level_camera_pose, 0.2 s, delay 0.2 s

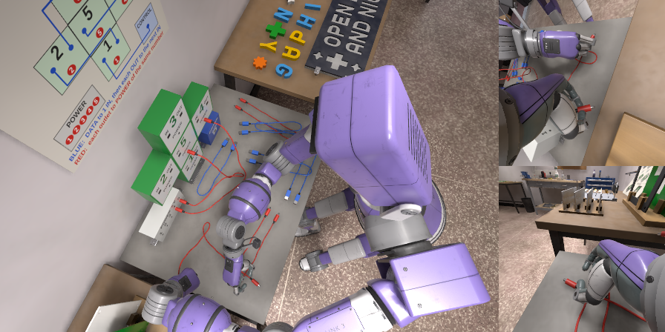R -10 1058 -1, 45 86 -23, -47 1 -88, 12, tips 17 28 106, 17 66 108, 7 44 74, -10 40 66. L -220 995 -21, -45 89 -7, -73 -41 -55, 2, tips 18 -34 106, 18 -57 108, 6 -45 64, -10 -43 57. Base. Camera 1094, -1 93 36, 100 1 0
R497765250545586477453501412012t500500500i500500500m500500500r500500500 L445749245455589493427459445002t500500500i500500500m500500500r500500500 B500500500

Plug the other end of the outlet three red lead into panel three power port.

R498766250544586473448500415012t500499500m500500499 L445749245455589493427459445000t500496498i501504498
